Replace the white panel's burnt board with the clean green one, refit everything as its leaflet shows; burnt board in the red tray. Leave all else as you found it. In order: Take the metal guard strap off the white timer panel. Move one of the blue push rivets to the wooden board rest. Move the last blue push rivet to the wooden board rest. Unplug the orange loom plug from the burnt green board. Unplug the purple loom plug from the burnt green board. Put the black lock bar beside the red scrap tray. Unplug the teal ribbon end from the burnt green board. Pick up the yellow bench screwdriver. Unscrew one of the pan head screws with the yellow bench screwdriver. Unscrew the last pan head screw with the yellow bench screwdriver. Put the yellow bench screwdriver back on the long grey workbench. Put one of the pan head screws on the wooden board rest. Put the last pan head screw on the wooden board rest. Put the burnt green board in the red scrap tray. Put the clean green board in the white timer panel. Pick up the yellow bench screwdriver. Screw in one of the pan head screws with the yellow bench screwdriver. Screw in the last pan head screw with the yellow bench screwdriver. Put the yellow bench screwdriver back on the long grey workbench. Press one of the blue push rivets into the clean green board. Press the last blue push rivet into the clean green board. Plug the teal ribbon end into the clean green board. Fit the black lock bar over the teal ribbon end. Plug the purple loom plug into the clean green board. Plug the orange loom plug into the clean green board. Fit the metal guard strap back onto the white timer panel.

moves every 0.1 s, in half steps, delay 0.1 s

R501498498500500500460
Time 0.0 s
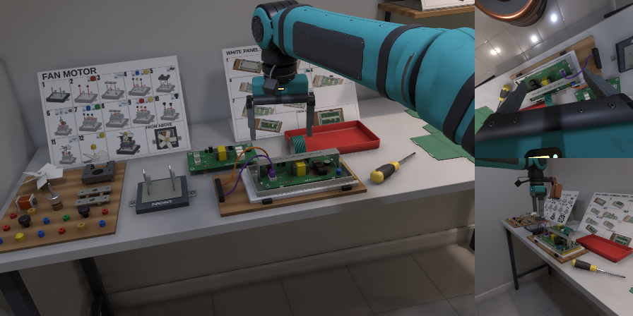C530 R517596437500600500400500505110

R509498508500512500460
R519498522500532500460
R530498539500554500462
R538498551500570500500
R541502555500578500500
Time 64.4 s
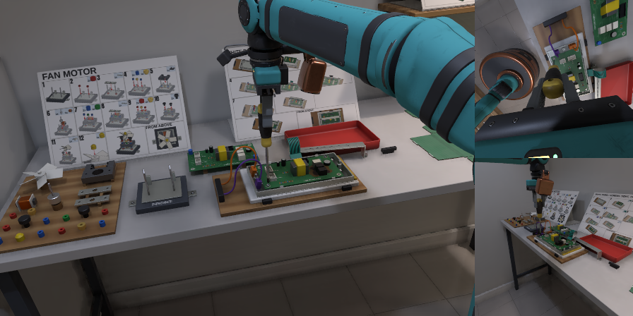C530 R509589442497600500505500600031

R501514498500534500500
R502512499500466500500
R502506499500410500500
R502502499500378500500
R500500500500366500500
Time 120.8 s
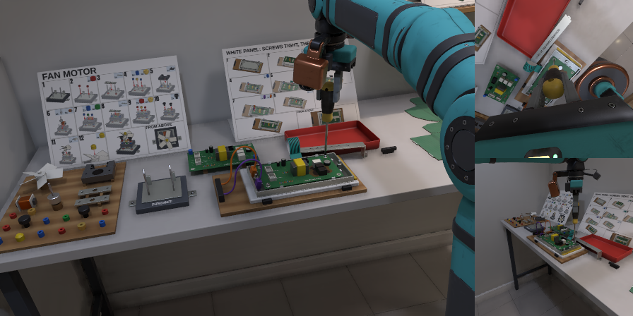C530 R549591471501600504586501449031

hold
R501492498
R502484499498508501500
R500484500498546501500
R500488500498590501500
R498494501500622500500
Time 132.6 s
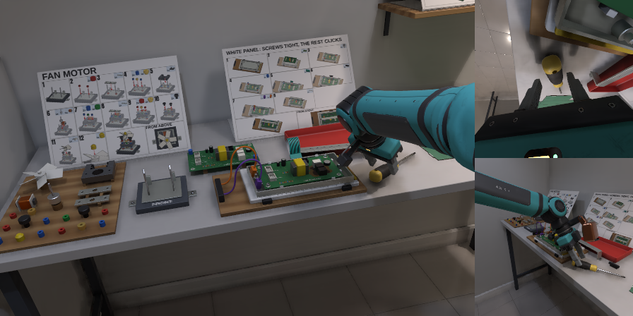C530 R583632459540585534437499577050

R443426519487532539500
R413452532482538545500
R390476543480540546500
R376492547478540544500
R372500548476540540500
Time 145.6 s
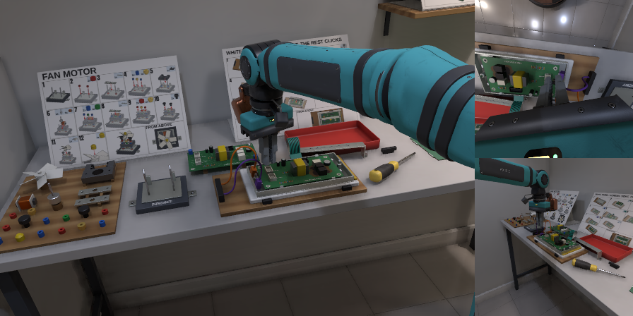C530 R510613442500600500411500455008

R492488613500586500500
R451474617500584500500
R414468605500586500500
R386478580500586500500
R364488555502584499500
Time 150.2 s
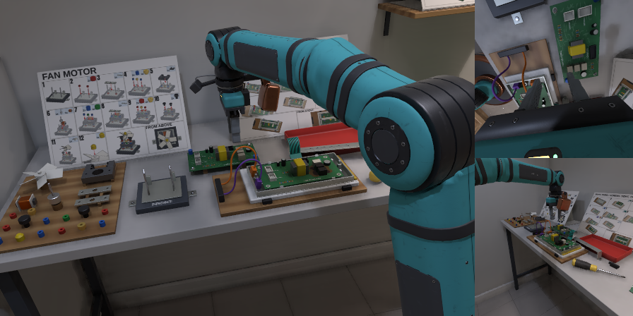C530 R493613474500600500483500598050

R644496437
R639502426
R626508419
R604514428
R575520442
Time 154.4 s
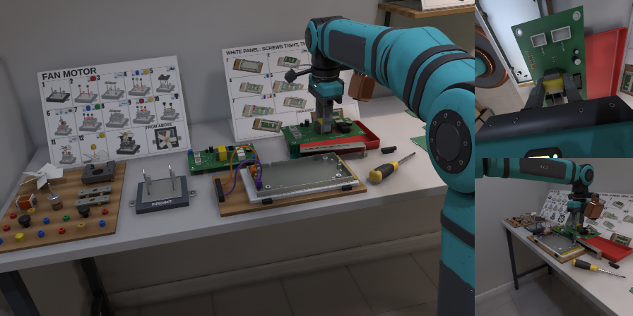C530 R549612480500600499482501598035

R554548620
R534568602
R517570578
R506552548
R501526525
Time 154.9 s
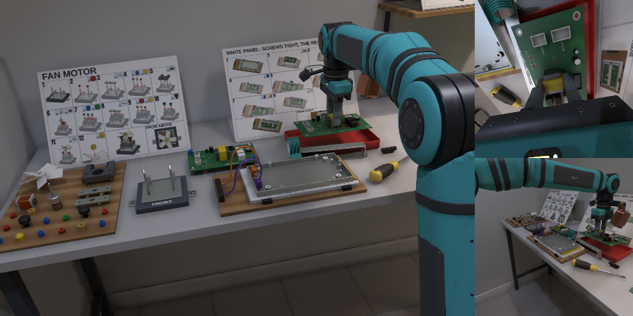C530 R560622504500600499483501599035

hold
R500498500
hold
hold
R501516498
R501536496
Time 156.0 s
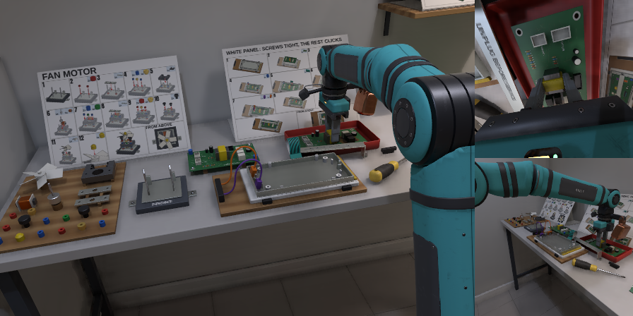C530 R561637507500600500482500598035

hold
hold
R499498498
hold
hold
R501496498
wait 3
R499498498500500500515
hold
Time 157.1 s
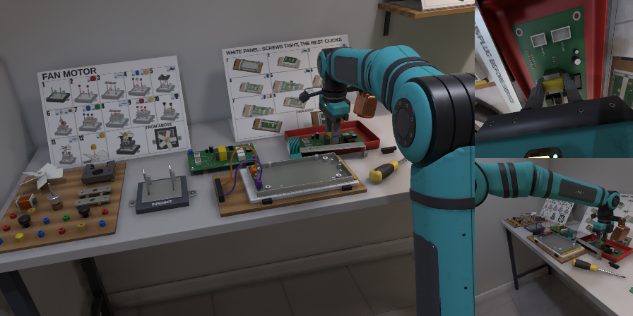C530 R561638506500600500482500598035

hold
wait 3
R502488499
R502464499
R495438497
R477414492
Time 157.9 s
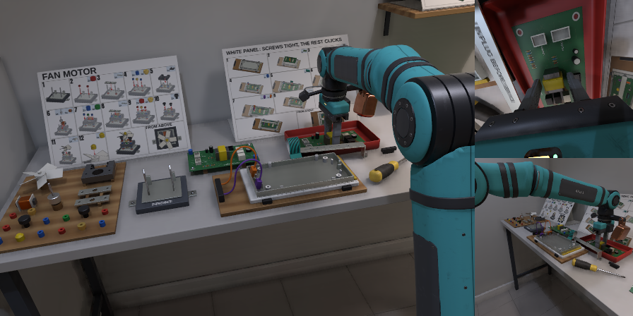C530 R561636507500600500482500598050

R449412488
R413438480
R382468474
R366488471
R362494470
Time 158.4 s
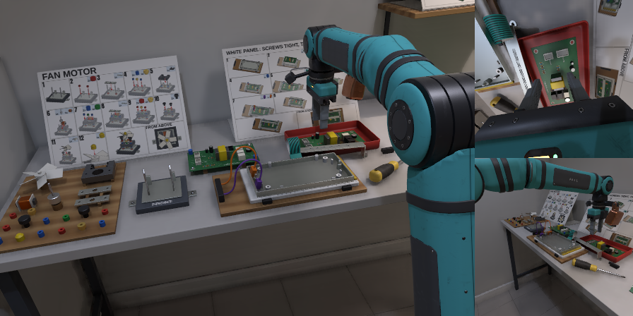C530 R548622504500600500482500598050

R362496470
R362498470
R360498470
R361498468
R361498468501502502500
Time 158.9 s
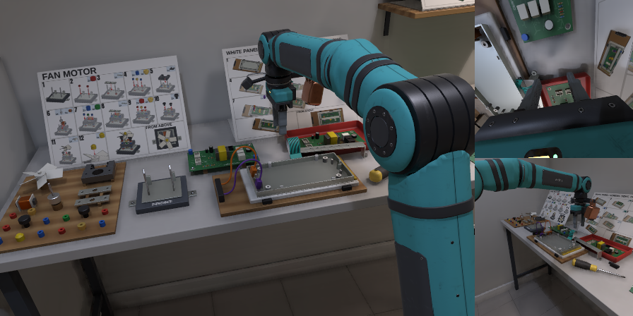C530 R518622498501600500483500598050

R362498470
R362498470
R373500473
R397504476
R428506482
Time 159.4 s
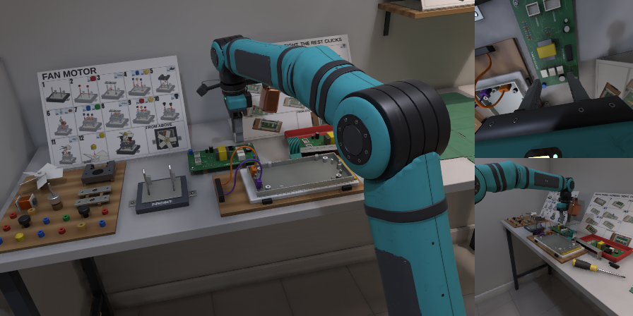C530 R488622492501600500483500599050

R461504489
hold
R497498497
hold
hold
R502514499
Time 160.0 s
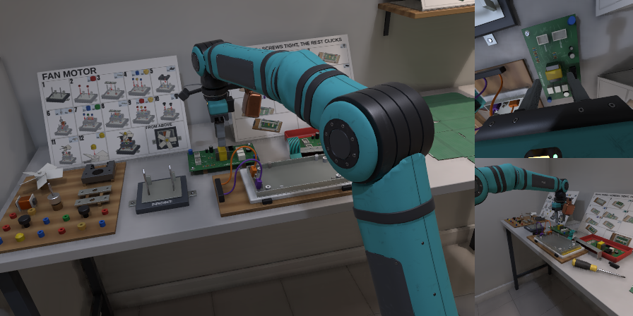C530 R479623489500600500483500599050

R502530499
R502544499
R501546498
R501538498
R501528498
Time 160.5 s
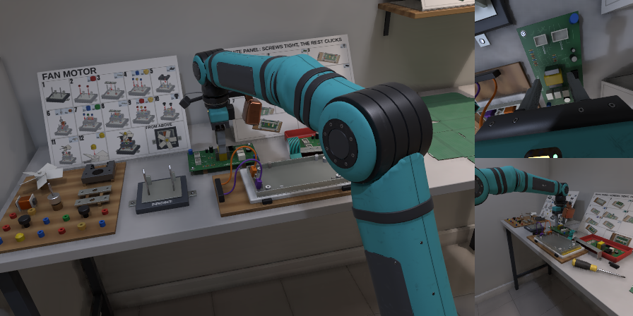C530 R479630490500600500483500599050

R501516498
R501506498
hold
hold
hold
R501496498500500500460
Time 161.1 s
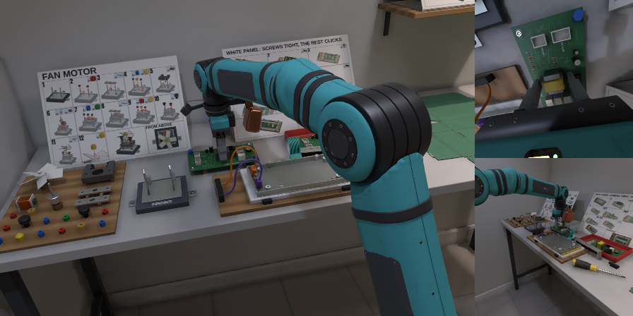C530 R479634490500600500483500599050

R501496498500500500460
R501498498500500500460
R502498499500500500490
R502498499500500500490
R502498499500500500490
R503492497
R503484497
R503468497
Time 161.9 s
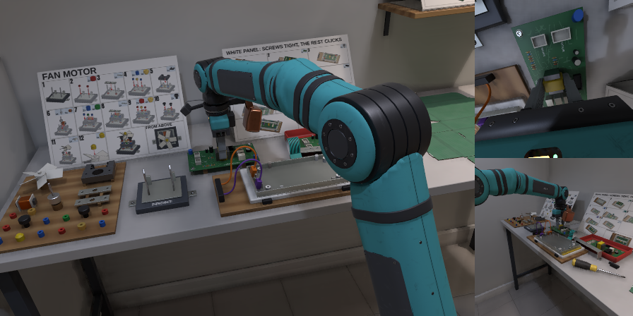C530 R479634490500600500483500599035

R501446498
R508422500
R521398500
R551394502
R585414500
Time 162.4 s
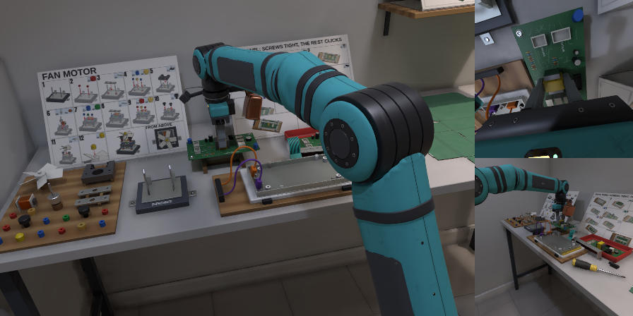C530 R480623490500600500483500599035

R618446497
R638472493
R644486487500498500500
R645494482
R637496464
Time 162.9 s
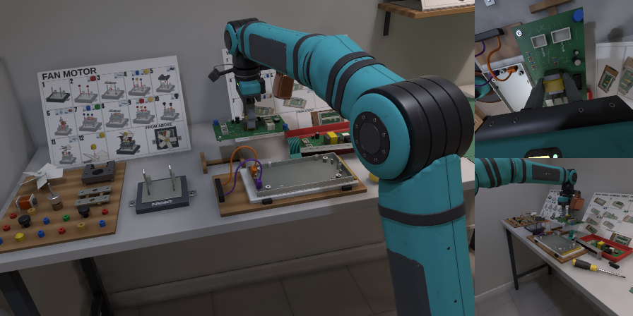C530 R503612489499600500483500599035

R623494437
R599494404
R573494378
R550504366
R536516366
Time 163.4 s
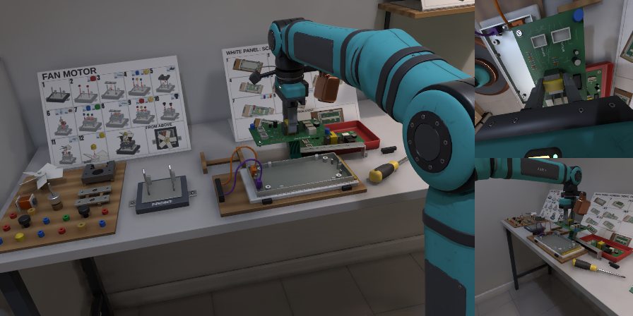C530 R527612475499600500482500598035

R522534391
R511550432
R503548468
R501530489
hold
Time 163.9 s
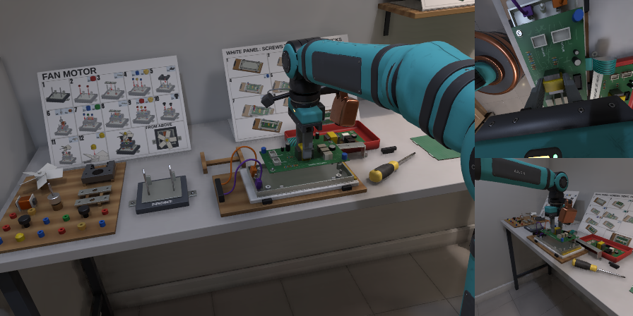C530 R532620455500600500482500598035

hold
hold
hold
R495502497
R491508497
R488514495502500499500
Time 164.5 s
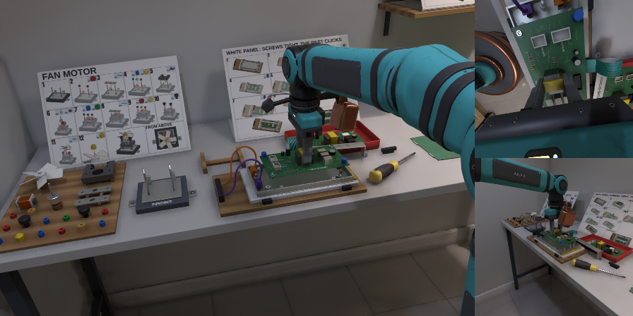C530 R532621455500600500482500598035

R491514497
R494514495
R497512497
R497508497
R495504497
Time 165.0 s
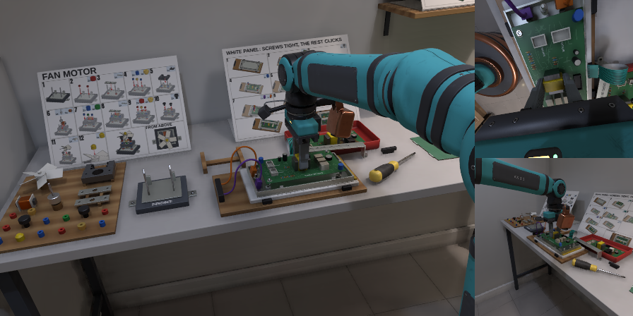C530 R530625455500600500482500598035

R495502497
R498504499
R499500498
R501496498
R501496498
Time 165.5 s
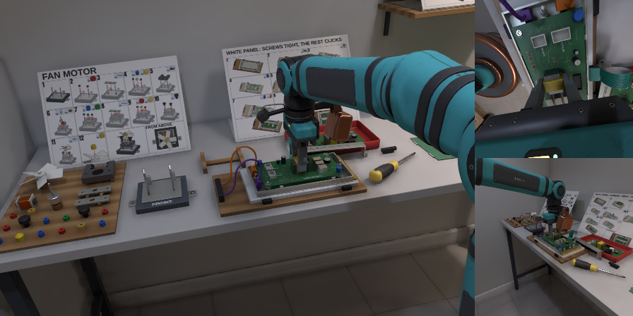C530 R529627455500600500482500598035

R501500498
R501506498
R502506499501500498500
R502504499
hold
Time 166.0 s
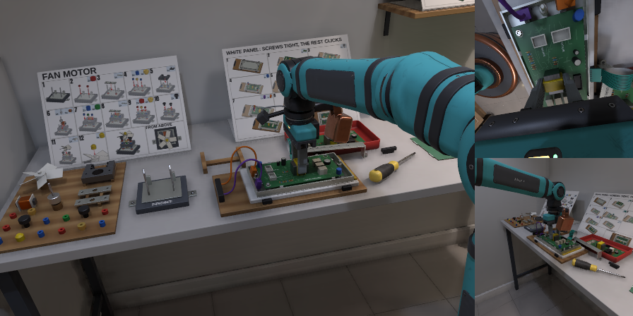C530 R529628454500600500483500598035

R499500498
hold
R498498499500500500500
R499498498
hold
R501498498
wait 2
R501496498500500500500
hold
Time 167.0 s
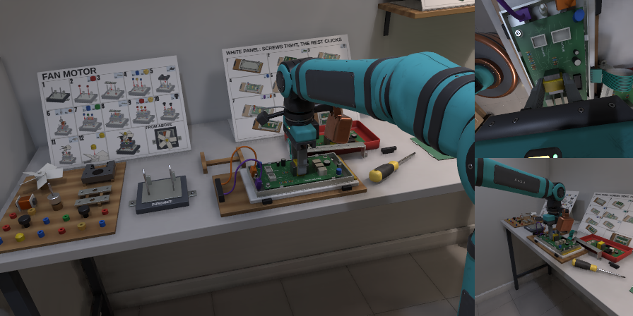C530 R529629454500600500483500598035

hold
hold
R499498498500500500515
hold
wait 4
R502488499
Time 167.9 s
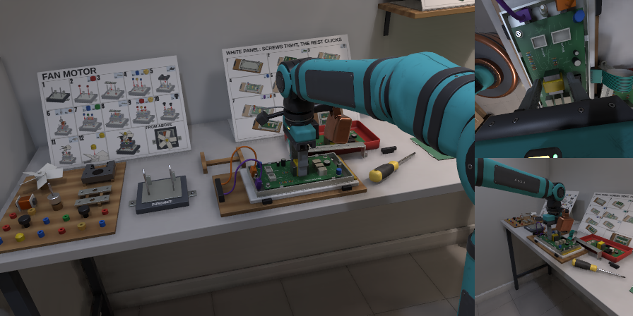C530 R529629454500600500483500598050

R502464499
R515444500503496497500
R544434500509486489500
R580444503517476478500
R616462505519470473500
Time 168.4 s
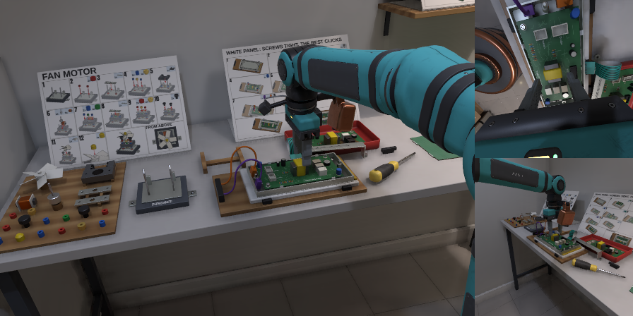C530 R532620455503600503478498598050

R638482507520468469500
R648492508519468467500
R653496509518468463500
R653496509516468464500
R646506507516468462500
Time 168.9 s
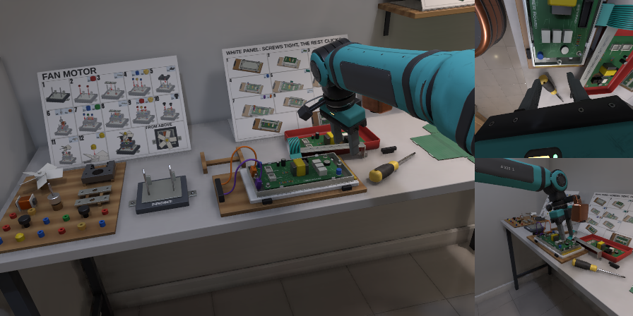C530 R561617457523595520455492589050

R627528506515468458500
R597550505513470459500
R557562504508478471500
R525554501505488482500
R508534500
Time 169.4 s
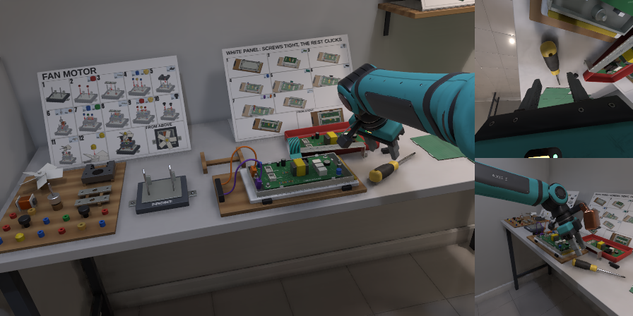C530 R583625459540585534436499577050

hold
R501502498
hold
hold
R498518501
R498536501500502500500
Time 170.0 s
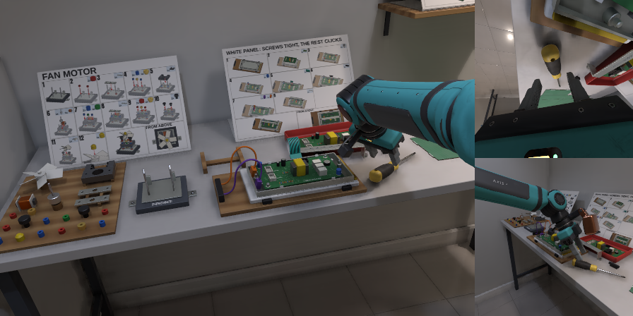C530 R584628459542584535436500576050

R496550501
R498552501
R498544499
R499534498
R499518498
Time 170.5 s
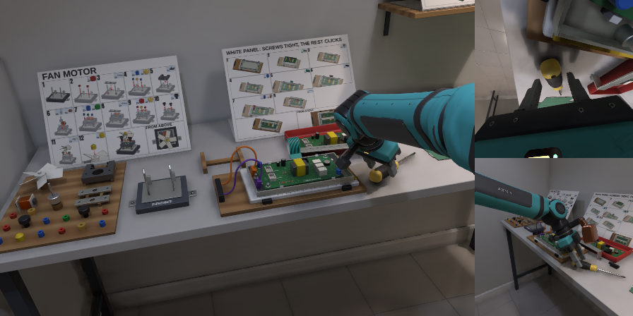C530 R583638459542584535436500577050

R499508498
hold
hold
hold
R499498498501500502460
R499498498501500502460
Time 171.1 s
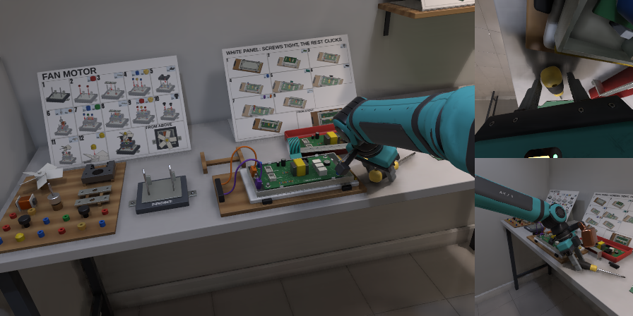C530 R583640459542584535436500577050

R501498498500502500460
R501498498500502500467
hold
hold
hold
hold
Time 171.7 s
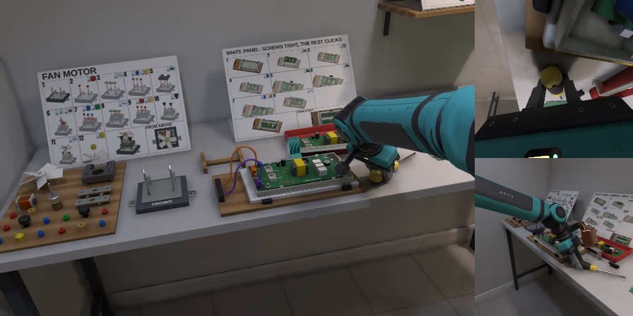C530 R583640459542584534437500577032

R499494498
R501478498498498501500
R502454491496494499500
R504416470486480502500
R497388440474468504500
R478390404466456506500
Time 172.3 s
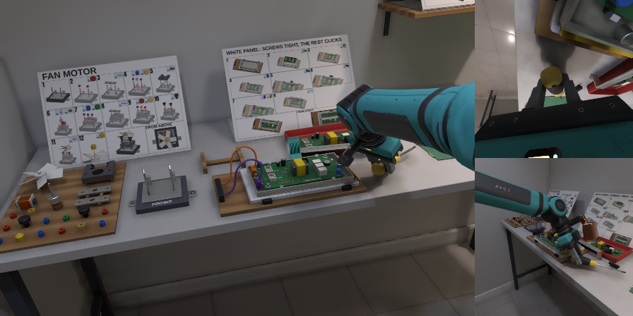C530 R583632457539586533432503573032

R454410380462450507500
R440432368461446509500
R436442367462444511500
R437450373465444515500
R439452378467444516500
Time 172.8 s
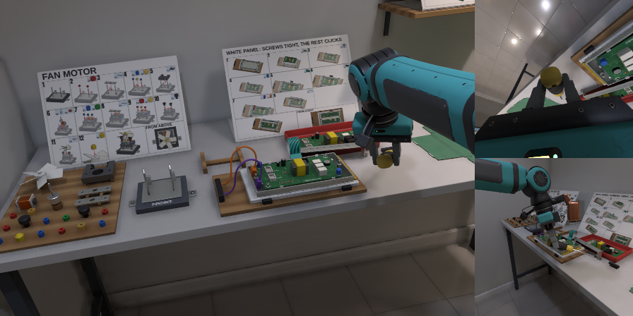C530 R574615432524595520409514540032

R443456385470444517500
R446462393472442519500
R447474405475444520500
R445490418478450519500
R437522441484462515500
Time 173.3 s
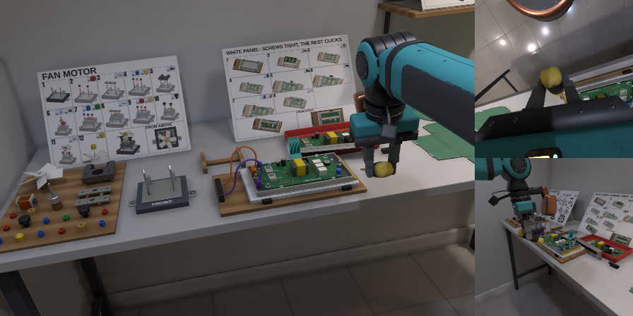C530 R562607409506600506400506497032

R435548463488476510500
R448560486
R469556501
R485536505
R494518502
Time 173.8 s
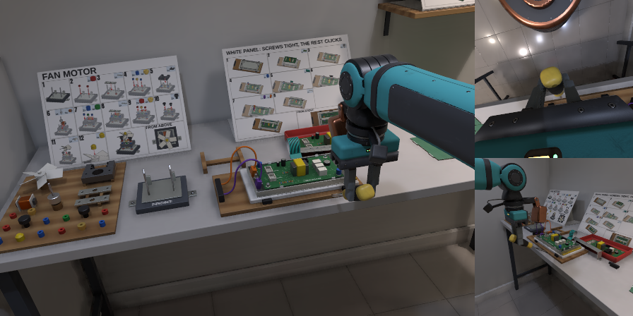C530 R551616404500600500402500482032

hold
hold
hold
hold
R498496509
R497490520
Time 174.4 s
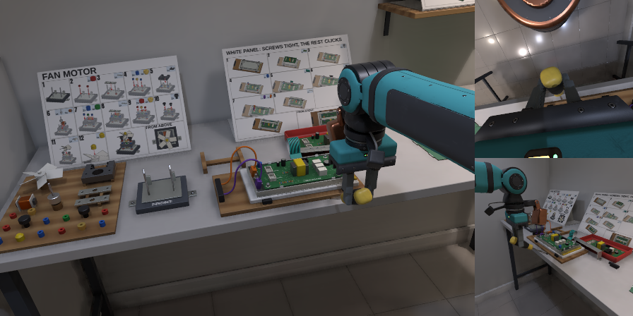C530 R551618404500600500402500483032

R493474533
R492456544
R490448557
R488446566
R487450569
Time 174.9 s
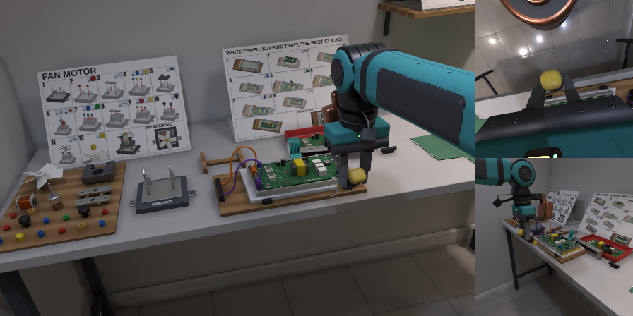C530 R550611412501600498401500483032

R486454573
R485462577
R486470579
R485476577
R487482577
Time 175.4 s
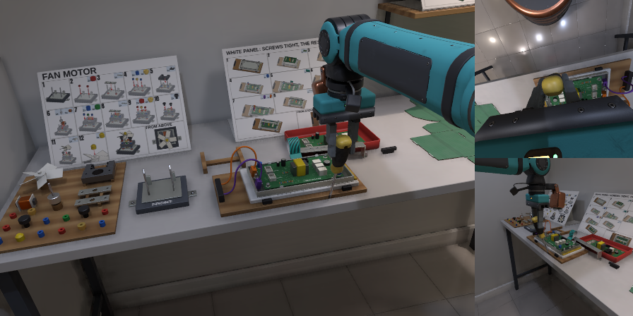C530 R547603428501600497402500483032

R488490564507500502500
R492494544
R495496524
R497494511507496502500
R499484496507480502500
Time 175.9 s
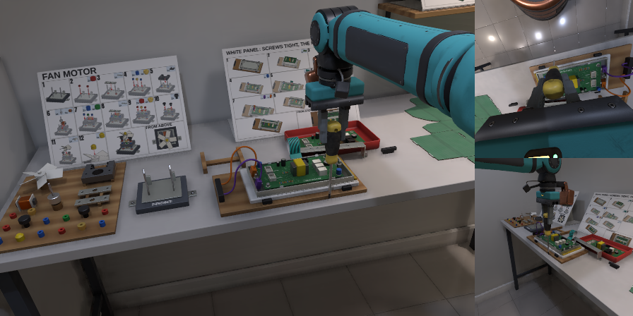C530 R545601438500600497402500483031

R497468484507458502500
R495448483505426503500
R490436486502400501500
R484436494500382500500
R475444501499376498500
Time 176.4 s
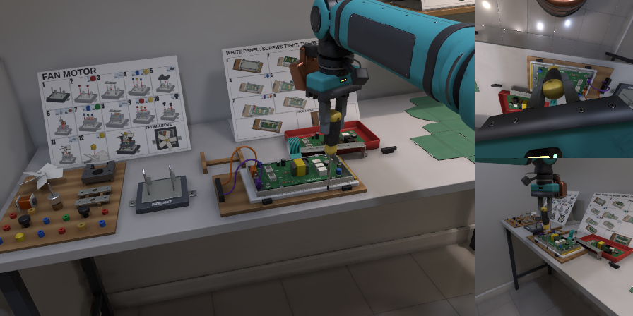C530 R544593437500600501420500440031

R464456504499374498500
R453470510500374500500
R444482514500374500500
R436492517500374500500
R433494520502372499500
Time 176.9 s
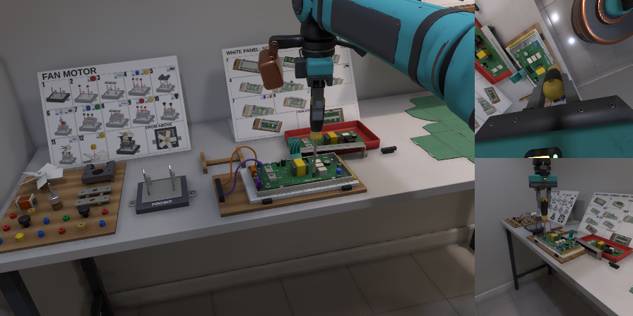C530 R534586439500600501501501400031

R431496520500372500500
R431498520500374500500
R430498518499376498500
R434498517499382498500
R444496516502396499500
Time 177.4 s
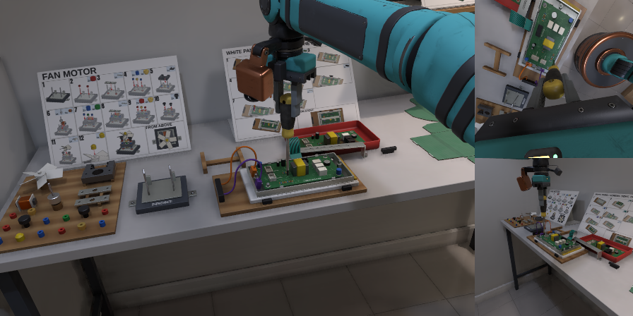C530 R519586443500600501581500442031

R463496509500430500500
R482498503500464500500
R496496499
hold
hold
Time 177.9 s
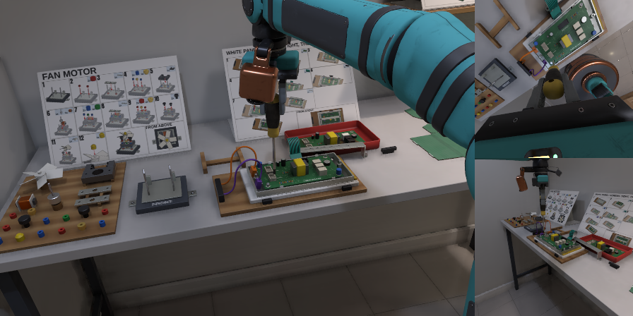C530 R513585445500600501598500478031

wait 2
R488504487502500499500
R477510480
R474518476504500499500
R482522480
R490524488
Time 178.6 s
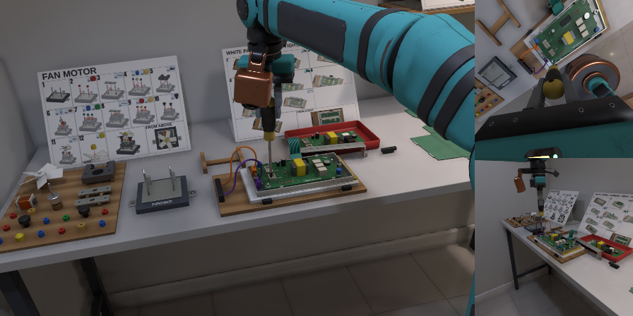C530 R510587443501600502598500478031

R496520495501508502500
R499512498501546502500
R501506498500588500500
R500504500500620500500
R500504500500634500500
